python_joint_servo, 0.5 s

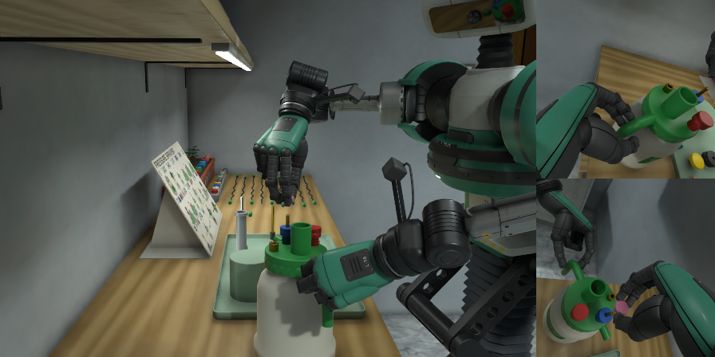R joints 92 28 -78 108 73 -68 30, 447 69 280, -1 0 -100, 63 78 -1, 15, tips 15 32 124, 24 62 125, 6 61 125, -10 42 56, -22 42 51. L joints 7 93 -27 125 117 -16 29, 413 194 180, -6 -81 -58, -99 -4 17, 21, tips 15 -29 124, 24 -65 125, 6 -65 125, -10 -41 66, -22 -40 59. Torso joints 283. Base. Camera 622 859 474, -17 -96 -20, -98 17 1
right.servo_j([1.602, 0.487, -1.364, 1.876, 1.274, -1.194, 0.529])
right.gripper.move(0.015)
right.move_thumb(0.015, 0.032, 0.124)
right.move_index(0.024, 0.062, 0.125)
right.move_middle(0.006, 0.061, 0.125)
right.move_ring(-0.010, 0.042, 0.056)
right.move_little(-0.022, 0.042, 0.051)
left.servo_j([0.129, 1.631, -0.479, 2.185, 2.049, -0.283, 0.512])
left.gripper.move(0.021)
left.move_thumb(0.015, -0.029, 0.124)
left.move_index(0.024, -0.065, 0.125)
left.move_middle(0.006, -0.065, 0.125)
left.move_ring(-0.010, -0.041, 0.066)
left.move_little(-0.022, -0.040, 0.059)
torso.move(0.283)
base.move(0.000, 0.000, 0.000)

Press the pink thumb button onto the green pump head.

right.servo_j([1.607, 0.493, -1.381, 1.878, 1.275, -1.176, 0.531])
right.gripper.move(0.000)
right.move_thumb(0.015, 0.040, 0.122)
right.move_index(0.023, 0.058, 0.124)
right.move_middle(0.006, 0.057, 0.124)
right.move_ring(-0.010, 0.042, 0.057)
right.move_little(-0.021, 0.041, 0.052)
left.servo_j([0.127, 1.626, -0.479, 2.182, 2.043, -0.284, 0.515])
left.gripper.move(0.014)
left.move_thumb(0.015, -0.034, 0.124)
left.move_index(0.024, -0.060, 0.125)
left.move_middle(0.006, -0.060, 0.125)
left.move_ring(-0.010, -0.041, 0.065)
torso.move(0.284)
